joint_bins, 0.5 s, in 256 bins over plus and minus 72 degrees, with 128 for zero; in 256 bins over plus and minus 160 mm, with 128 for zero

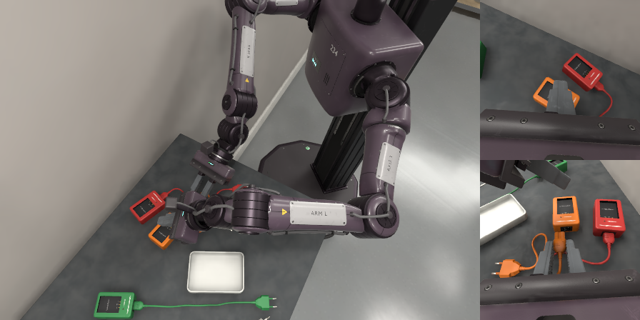R joints 110 -15 -124 76 -24 -19 -33, 585 258 53, 63 52 -57, 64 -77 0, 19. L joints 61 58 -43 81 -62 -5 -103, 675 321 92, 63 -36 -68, -42 -90 9, 0. Torso joints 576. Camera 617 667 854, -19 -52 -83, -96 27 5

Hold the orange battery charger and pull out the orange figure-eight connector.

128 128 128 128 128 127 128 0 169 112 89 115 93 121 195 79 129
